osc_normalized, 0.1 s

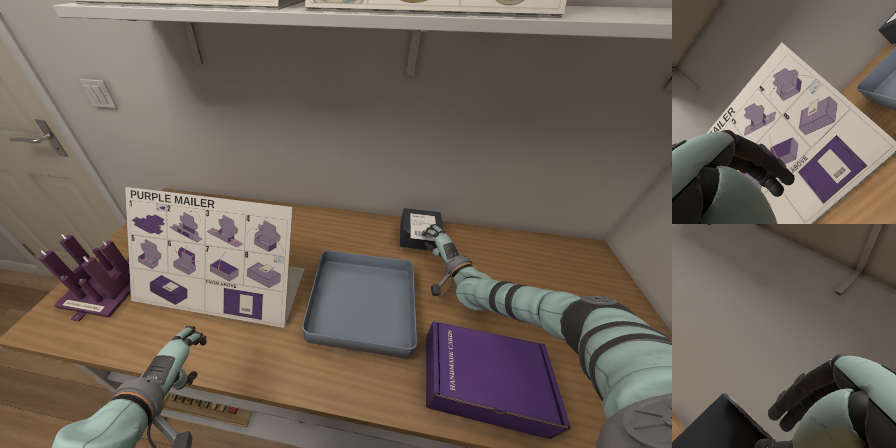R 583 -460 920, 85 0 -53, 53 0 85, 17, tips 13 25 104, 18 54 105, 3 55 105. L 380 142 982, 40 -14 -91, -85 31 -42, 42, tips 13 -12 104, 18 -66 105, 4 -66 105. Base. Head -17 40. Camera 84 -26 1510, 71 -23 -66, -30 -96 1

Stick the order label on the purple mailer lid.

[0.028, 0.002, -0.001, 0.000, 0.000, 0.000, 0.67, 0.000, 0.000, 0.000, 0.000, 0.000, 0.000, 0.000, 0.000, 0.000, 0.002, 0.001, -0.001, 0.000, 0.000, 0.000, -0.04, 0.000, 0.000, 0.000, 0.000, 0.000, 0.000, 0.000, 0.000, 0.000, 0.000, 0.000, 0.000, 0.000, 0.000]
